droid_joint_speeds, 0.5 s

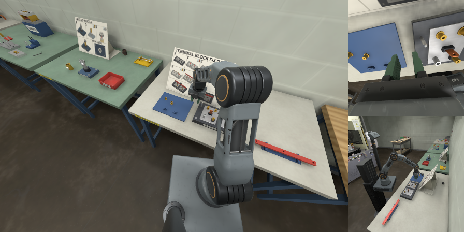R joints -11 30 98 0 52 31, 529 87 106, 0 -1 -100, -34 -94 0, 30. Torso joints 505. Base. Camera 11 174 671, 55 6 -83, 10 -99 0

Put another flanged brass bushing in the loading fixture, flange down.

[-0.44, 0.40, -0.63, 0.00, 0.23, 0.44, 0.68, 0.000, 0.000, 0.000, 0.000]
